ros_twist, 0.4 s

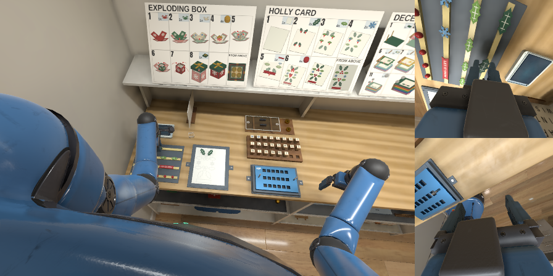R 521 -367 117, 0 0 -100, 0 -100 0, 94. L 450 451 43, 0 0 -100, 91 42 0, 23. Base. Head 23 58. Camera 94 28 919, 49 21 -85, 39 -92 0

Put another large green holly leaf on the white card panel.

right_twist: {linear: {x: 0.000, y: 0.000, z: 0.000}, angular: {x: 0.00, y: 0.00, z: 0.00}}
right_gripper: {position: 0.094}
left_twist: {linear: {x: -0.019, y: -0.225, z: 0.017}, angular: {x: 0.00, y: 0.00, z: -0.68}}
left_gripper: {position: 0.000}
cmd_vel: {linear: {x: 0.000, y: 0.000}, angular: {z: 0.000}}
head: {pan: 0.00, tilt: 0.00}
